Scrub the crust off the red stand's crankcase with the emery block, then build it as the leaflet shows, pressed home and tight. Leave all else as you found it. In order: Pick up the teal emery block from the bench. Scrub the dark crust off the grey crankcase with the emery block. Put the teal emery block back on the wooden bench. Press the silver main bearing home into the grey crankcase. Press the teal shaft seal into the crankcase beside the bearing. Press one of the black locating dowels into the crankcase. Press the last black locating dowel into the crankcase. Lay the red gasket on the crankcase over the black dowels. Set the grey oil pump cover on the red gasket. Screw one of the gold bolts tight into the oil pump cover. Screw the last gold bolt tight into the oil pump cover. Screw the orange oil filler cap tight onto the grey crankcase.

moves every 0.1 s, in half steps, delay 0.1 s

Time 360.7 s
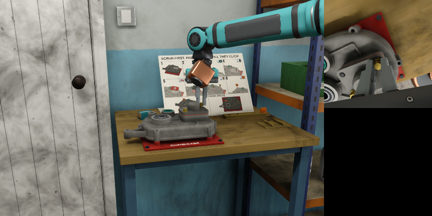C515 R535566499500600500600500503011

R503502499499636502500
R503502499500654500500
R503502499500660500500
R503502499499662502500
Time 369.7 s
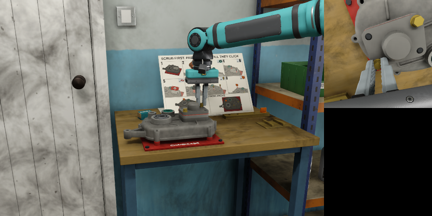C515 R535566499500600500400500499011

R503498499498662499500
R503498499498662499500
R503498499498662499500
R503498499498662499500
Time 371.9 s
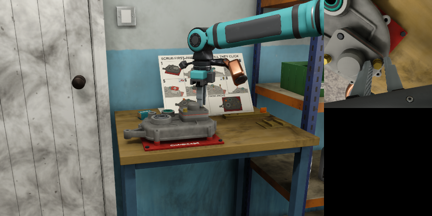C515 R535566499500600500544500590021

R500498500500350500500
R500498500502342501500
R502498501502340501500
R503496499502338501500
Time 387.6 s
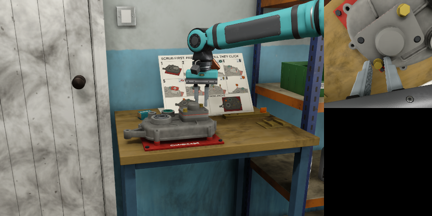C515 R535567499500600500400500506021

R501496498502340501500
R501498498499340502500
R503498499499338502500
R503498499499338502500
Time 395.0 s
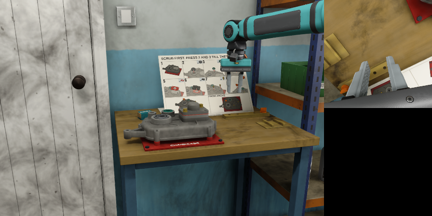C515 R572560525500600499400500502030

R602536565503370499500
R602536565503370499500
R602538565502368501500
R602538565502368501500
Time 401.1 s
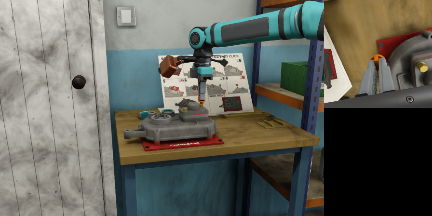C515 R535565518500600500519500402005

R361476437
R361478437
R361482437
R361486437
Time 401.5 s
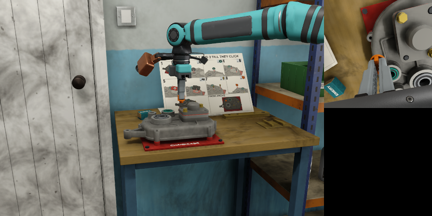C515 R514562508500600500519500402005

R369494439
R383504446
R409516458
R442522473
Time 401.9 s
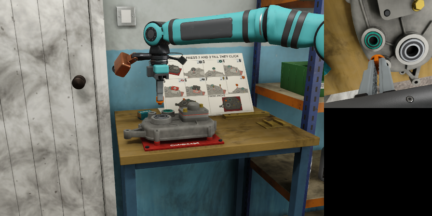C515 R495561499500600500519500402005

R469522485
R489514494
hold
hold
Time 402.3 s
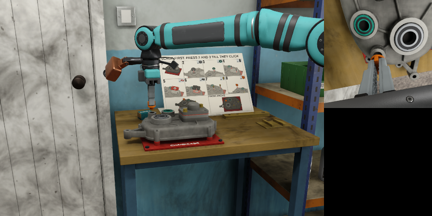C515 R489564497500600500519500402005

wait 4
R506496500
R508496501
hold
hold
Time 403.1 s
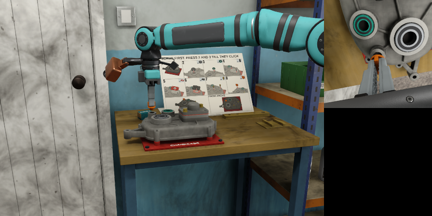C515 R489565497500600500519500402005

hold
hold
R502502501
R502510501
R502514501
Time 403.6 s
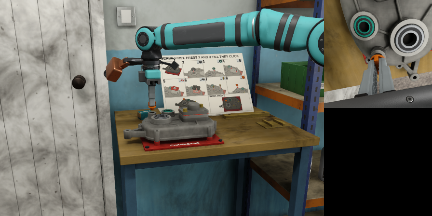C515 R489565497500600500519500402005

R503516499
R503514499
R503512499
R503508499
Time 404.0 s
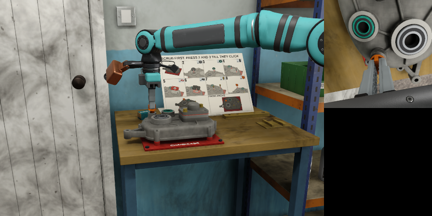C515 R489568497500600500519500402005

hold
hold
hold
R502498501500546500500
R502498501500592500500
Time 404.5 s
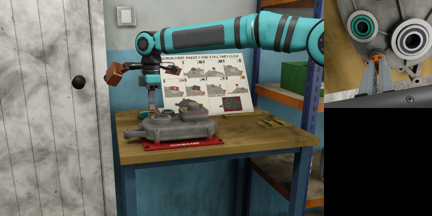C515 R489569497500600500519500402005

R502498501498634499500
R502498501500652500500
R503498499498658499500
R503498499500660500500
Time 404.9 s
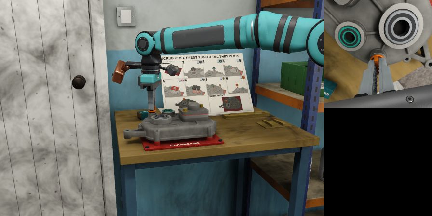C515 R489569497500600500466500406005

R503498499498662499500
R503498499498662499500
R503498499498662499500
R503498499498662499500
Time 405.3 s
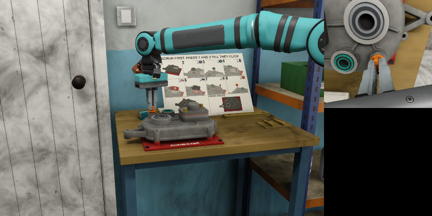C515 R489569497500600500408500462005

R503498499497662501500
R503498499497662501500
R503498499497662501500
R503498499497662501500
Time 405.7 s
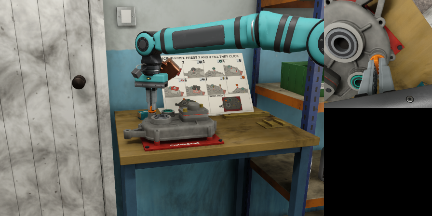C515 R489569497500600501410500543005

R503498499497662501500
R502498501497660501500
R500496500497656501500
R500496500499644504500
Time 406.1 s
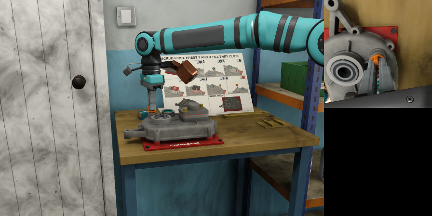C515 R490569497501600501471500596005

R500496500499606502500
hold
R502496501499528504500
hold
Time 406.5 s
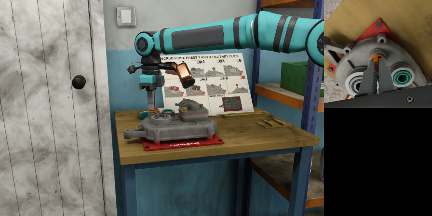C515 R490569497501600500533500594005

hold
hold
R502496501501500503528
hold
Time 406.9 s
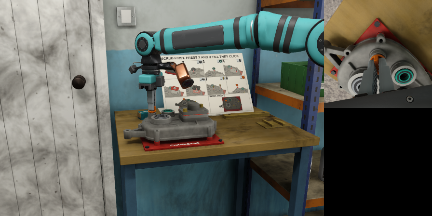C515 R490569497501600500537500593005

hold
hold
R503498499500492500500
R503498499500452500500
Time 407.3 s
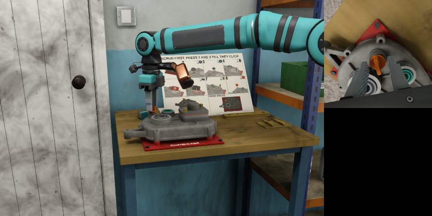C515 R489569497500600500537500593033

R503498499500408500500
R503496499500368500500
R503496499500350500500
R502496501502342501500
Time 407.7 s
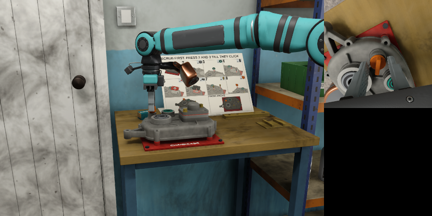C515 R489569497500600500494500600033

R502496501502340501500
R502496501502338501500
R503496499502338501500
R503498499502338501500
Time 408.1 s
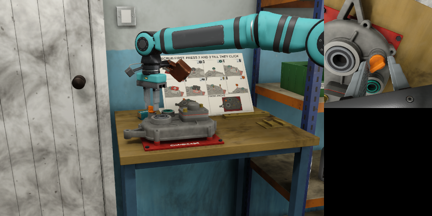C515 R489569497500600500416500555033

R503498499502338501500
R503496499502338501500
R503496499501338503500
R503496499501338503500
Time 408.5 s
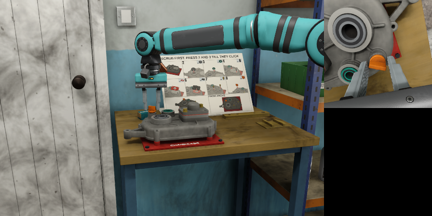C515 R489569497500600500401500484033

R504496499499338502500
R504496499500338500500
R504496501500338500500
R502498501502338501500
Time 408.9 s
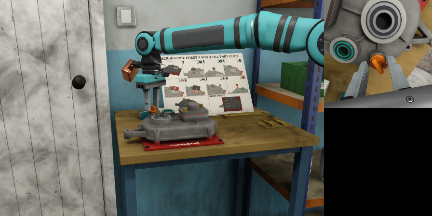C515 R489569497500600500446500416033

R502498501501340503500
R503498499499340502500
R503496499500340500500
R503496499500338500500
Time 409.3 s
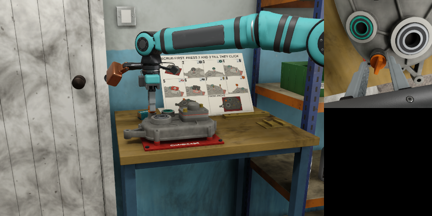C515 R489569497500600500525500403033

R503496499500338500500
R503496499500338500500
R502496501500338500500
R502496501500338500500
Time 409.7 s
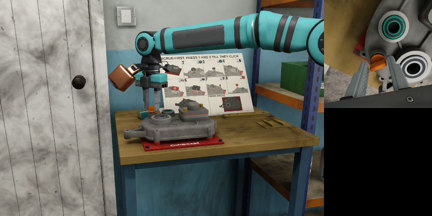C515 R489569497500600500589500454033

R502496501500338500500
R504498499500338500500
R504498499500346500500
R504498499500386500500
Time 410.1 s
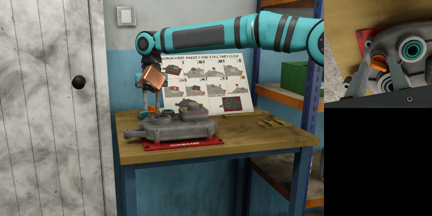C515 R489569497499600500589501545033

R503496499501430498500
hold
R503496499503490499466
R503496499500498500500
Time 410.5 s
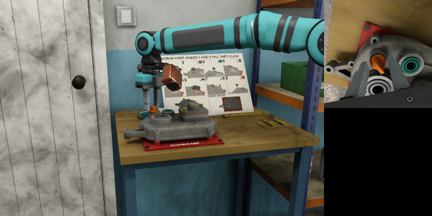C515 R489569497500600500572500569033

hold
hold
R502498501500508500500
R502498501500546500500
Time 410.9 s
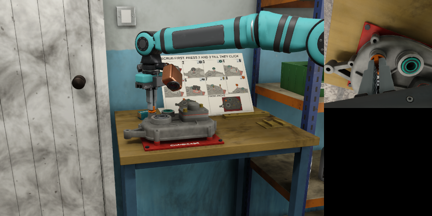C515 R489569497500600500572500569005

R502498501500592500500
R502498501500630500500
R502498501499650502500
R502498501499658502500
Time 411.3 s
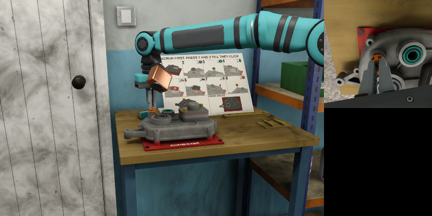C515 R489569497500600500595500532005

R502498501499662502500
R502498501499662502500
R502498501499662502500
R502498501499662502500
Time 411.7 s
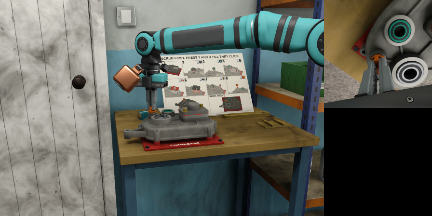C515 R489569497500600500588500452005

R502498501499662502500
R502498501499662502500
R502498501499662502500
R502498501499662502500
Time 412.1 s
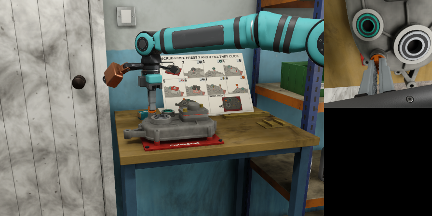C515 R489569497500600500513500401005

R502498501499662502500
R502498501500662500500
R502498501500662500500
R502498501500662500500
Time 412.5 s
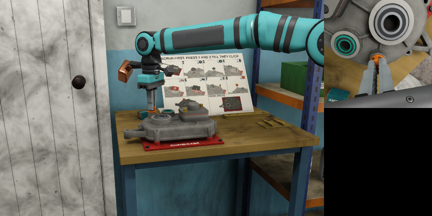C515 R489569497500600500443500418005

R502498501500662500500
R502498501500662500500
R502498501500662500500
R502498501500662500500
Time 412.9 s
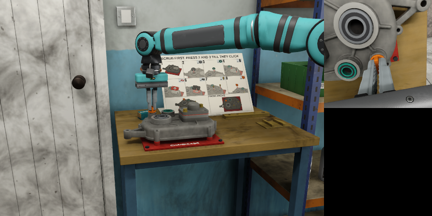C515 R489569497500600500401500487005

R502498501500662500500
R502498501500662500500
R502498501498662499500
R502498501498660499500
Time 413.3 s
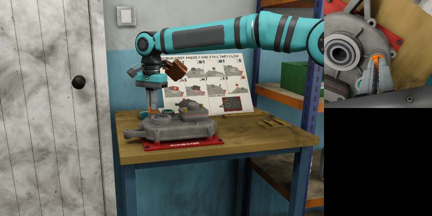C515 R489569497500600500424500565005

R502498501497660501500
R502498501499662502500
R502498501499654502500
R502498501499616502500
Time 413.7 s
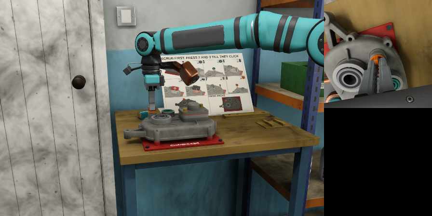C515 R489569497500600500497500600005

R502498501499570502500
hold
hold
hold
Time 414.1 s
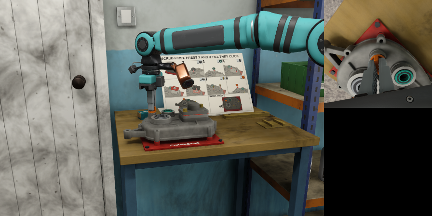C515 R489569497500600500537500593005

hold
R502498501499500502528
hold
hold
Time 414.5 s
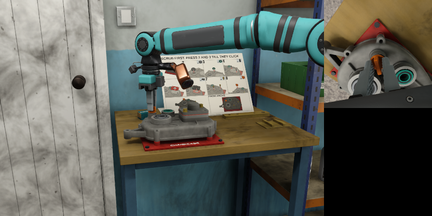C515 R489569497500600500538500593027

hold
R503496499500492500500
R503496499500452500500
R503496499500406500500
R503496499502368501500
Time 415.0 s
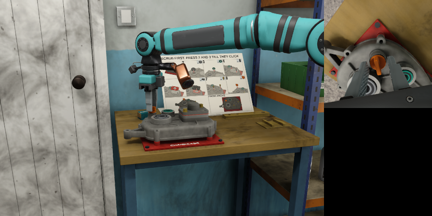C515 R489569497500600500533500594033

R504496499502350501500
R503496499502342501500
R503496499502340501500
R503496499502338501500
